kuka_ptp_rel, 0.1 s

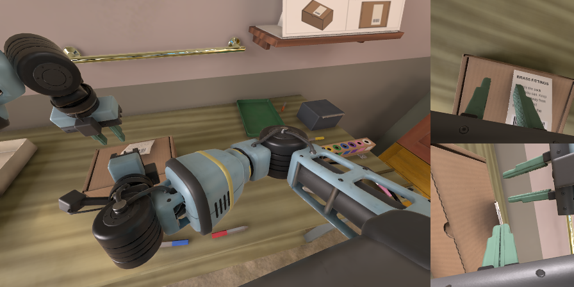R joints 108 1 -89 114 3 -104 0, 515 95 133, 94 14 -32, 33 -1 94, 0. L joints 143 32 -102 94 93 -80 60, 597 154 140, 24 0 -97, -1 -100 0, 35. Torso joints 290. Base. Head -17 46. Camera 226 -24 432, 67 -20 -72, -29 -96 0

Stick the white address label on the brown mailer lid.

R: PTP_REL {A1 -0.59, A2 -0.19, A3 -1.21, A4 -0.18, A5 -1.38, A6 -0.07, A7 0.63}
L: PTP_REL {A1 -0.70, A2 -1.77, A3 0.16, A4 -1.03, A5 -0.40, A6 0.21, A7 0.83}
